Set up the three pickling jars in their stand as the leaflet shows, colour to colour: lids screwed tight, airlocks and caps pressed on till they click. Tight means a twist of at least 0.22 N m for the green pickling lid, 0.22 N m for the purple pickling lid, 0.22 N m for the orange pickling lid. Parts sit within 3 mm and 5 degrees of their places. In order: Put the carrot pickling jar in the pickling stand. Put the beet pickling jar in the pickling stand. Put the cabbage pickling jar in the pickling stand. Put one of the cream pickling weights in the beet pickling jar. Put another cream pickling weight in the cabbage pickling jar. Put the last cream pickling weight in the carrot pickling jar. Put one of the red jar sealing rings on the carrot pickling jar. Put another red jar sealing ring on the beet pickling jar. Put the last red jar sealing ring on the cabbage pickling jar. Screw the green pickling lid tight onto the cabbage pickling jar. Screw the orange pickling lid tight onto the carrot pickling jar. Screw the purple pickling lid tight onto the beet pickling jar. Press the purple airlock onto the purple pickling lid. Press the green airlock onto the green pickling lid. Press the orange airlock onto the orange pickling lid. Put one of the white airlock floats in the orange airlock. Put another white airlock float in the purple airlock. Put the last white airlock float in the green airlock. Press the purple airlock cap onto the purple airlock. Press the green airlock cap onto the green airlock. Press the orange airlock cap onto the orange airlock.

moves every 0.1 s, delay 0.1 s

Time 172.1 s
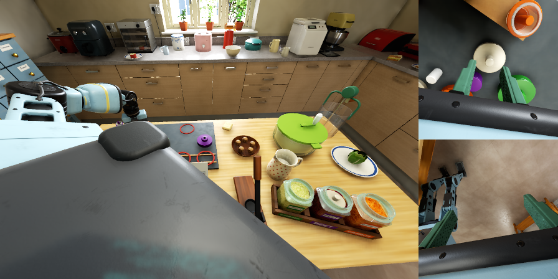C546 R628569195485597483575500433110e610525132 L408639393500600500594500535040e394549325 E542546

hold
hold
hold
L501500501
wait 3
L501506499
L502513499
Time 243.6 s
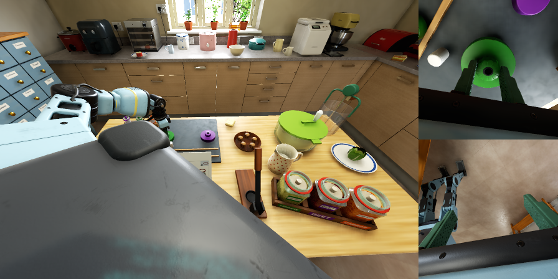C546 R628569195485597483575500433110e610525132 L440646395500600500451500587037e406555334 E542546

L501486500
L503475499500499500500
L508469496499498500500
L520473493499494500500
L533482489499490500500
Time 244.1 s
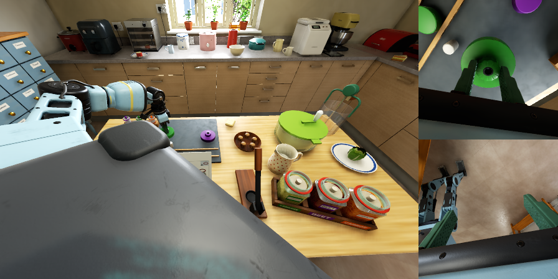C546 R628569195485597483575500433110e610525132 L443635395500600500448500586037e403552333 E542546

L544488486500487501500
L549490484500485501500
L552490483500484500500
L551490483499485499500
L551491483499485500500
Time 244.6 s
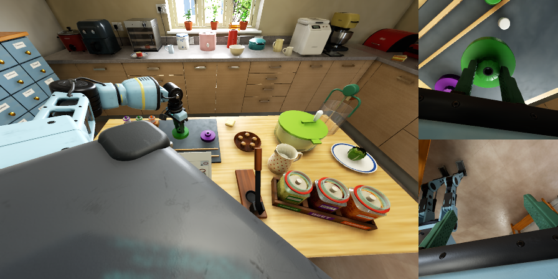C546 R628569195485597483575500433110e610525132 L467628386500600500428500569037e409552336 E542546

L551490483500484500500e527499514
L552490483500484500500
L552490483500485500500
L551490483500485500500
L551490484500484500500
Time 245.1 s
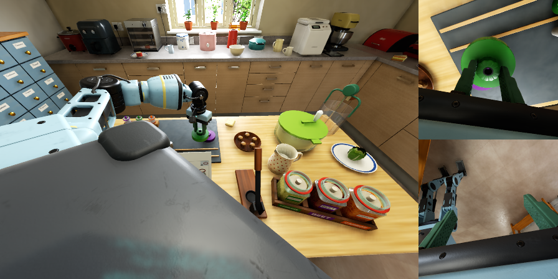C546 R628569195485597483575500433110e610525132 L495623377500600500411500546037e423553343 E542546

L551490484500484500500
L551490483500485500500
L551490483500485500500e542497506
L550490483500484500500
L551489484500484499500
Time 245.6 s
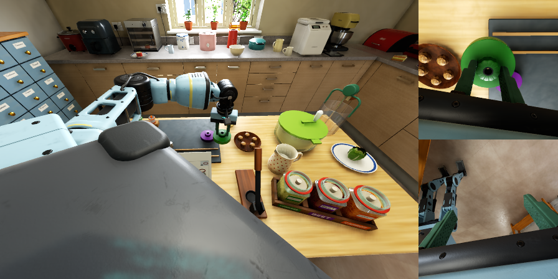C546 R628569195485597483575500433110e610525132 L522617367499600500402499518037e444553348 E542546

L551490484500485499500
L552490483500485500500
L552491483500485500500
L552491483500484500500
L551492483500484500500
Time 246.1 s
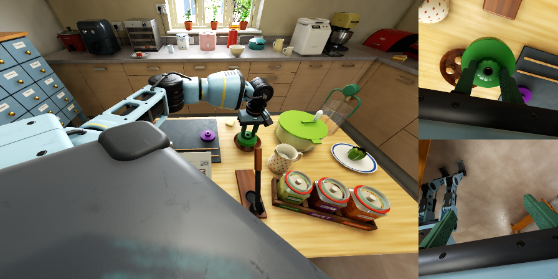C546 R628569195485597483575500433110e610525132 L550612358500600500401500489037e470552346 E542546

L551492483501485500500
L551494483501485500500
L551495480500484499500
L548497477500484499500
L537498470501484500500
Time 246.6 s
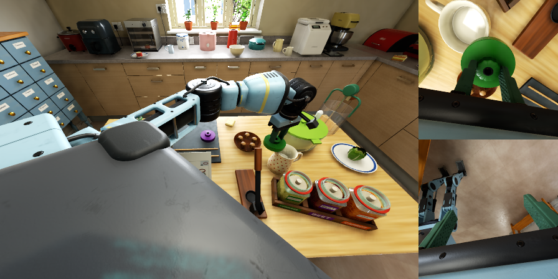C546 R628569195485597483575500433110e610525132 L578609347500600499409500459037e498551334 E542546

L524498463501485500500
L515498456500486500500
L510498449500485500500
L508499447500485500500
L507499450499486500500
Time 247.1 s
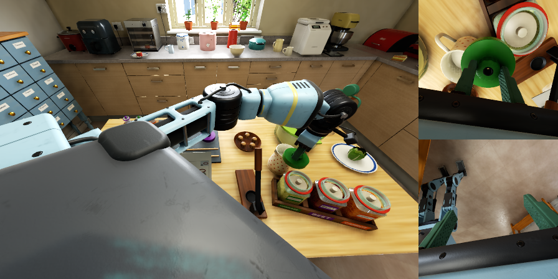C546 R628569195485597483575500433110e610525132 L588607324500600501424501435037e510551325 E542546

L506499458499488501500
L505499466500490501500
L504500477500493500500
L502500486499496500500
L501500494499498500500
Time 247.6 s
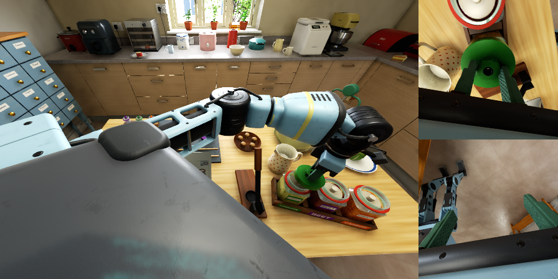C546 R628569195485597483575500433110e610525132 L591607305500600500437500422037e514551321 E542546

hold
hold
hold
L496502503
L492506505
L491509507
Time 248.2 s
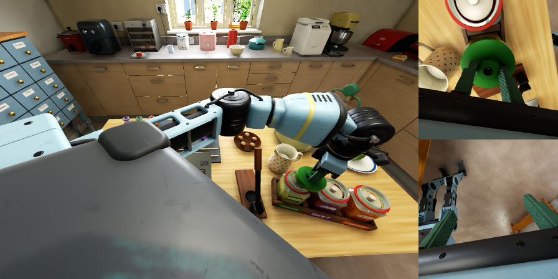C546 R628569195485597483575500433110e610525132 L590607305500600500438500422037e514551321 E542546

L492509507
L495509505
L498509502
L500508500
L500506499
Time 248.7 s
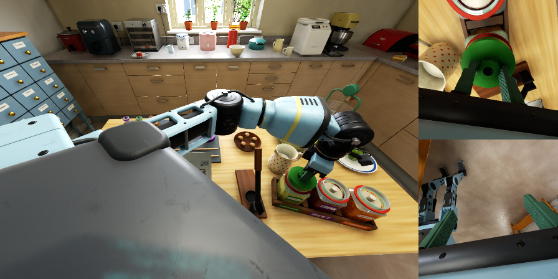C546 R628569195485597483575500433110e610525132 L587612307500600500438500422037e510554324 E542546

L500504499
hold
hold
L500502501500522500500
L500502501500545500500
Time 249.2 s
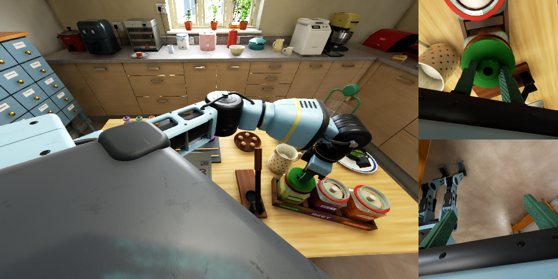C546 R628569195485597483575500433110e610525132 L587614307500600500438500422037e511555324 E542546

L500502501500554500500
L500502501500554500500
L500502501500554500500
L500502501500554500500
L501502501500554499500
